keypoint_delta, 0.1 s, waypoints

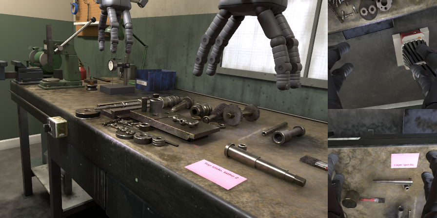R 125 35 408, 0 100 0, -67 0 74, 126, tips 18 -74 147, 18 74 147, -18 74 147, -18 -74 147. L -132 11 705, 0 100 0, 46 0 -89, 99, tips 18 58 147, 18 -57 147, -18 -57 147, -18 57 147. Camera 287, 1 24 97, 100 -6 0

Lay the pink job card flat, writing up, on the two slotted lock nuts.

R500500500 L521507488488501503514501496t500497500i500507500m500507500r500493500
